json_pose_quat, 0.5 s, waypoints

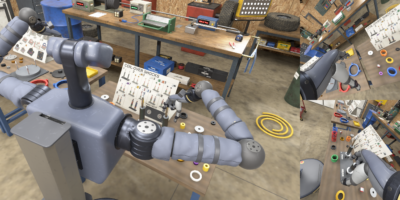R 387 -218 1034, -25 15 -96, 54 84 0, 49, tips 15 3 125, 15 91 126, 6 44 74, -10 40 66, -22 39 60. L 414 449 1206, 0 0 -100, -100 0 0, 96, tips 15 12 123, 21 -106 124, 4 -106 125, -13 -107 122, -28 -104 102. Base. Camera -372 -400 1687, 75 29 -60, 39 -92 5
{"right": {"position": [0.387, -0.218, 1.034], "rotation": [0.142, -0.276, -0.950, -0.040], "gripper": 0.049, "thumb": [0.015, 0.003, 0.125], "index": [0.015, 0.091, 0.126], "middle": [0.006, 0.044, 0.074], "ring": [-0.010, 0.040, 0.066], "little": [-0.022, 0.039, 0.060]}, "left": {"position": [0.414, 0.449, 1.206], "rotation": [0.000, 0.707, -0.707, 0.001], "gripper": 0.096, "thumb": [0.015, 0.012, 0.123], "index": [0.021, -0.106, 0.124], "middle": [0.004, -0.106, 0.125], "ring": [-0.013, -0.107, 0.122], "little": [-0.028, -0.104, 0.102]}, "base": [0.000, 0.000, 0.000]}

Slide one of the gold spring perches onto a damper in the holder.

{"right": {"position": [0.383, -0.301, 0.870], "rotation": [0.231, 0.018, -0.973, 0.004], "thumb": [0.015, 0.004, 0.125], "middle": [0.006, 0.044, 0.075], "ring": [-0.010, 0.040, 0.067], "little": [-0.021, 0.039, 0.060]}, "left": {"position": [0.414, 0.449, 1.205], "rotation": [0.000, 0.707, -0.707, 0.000]}}
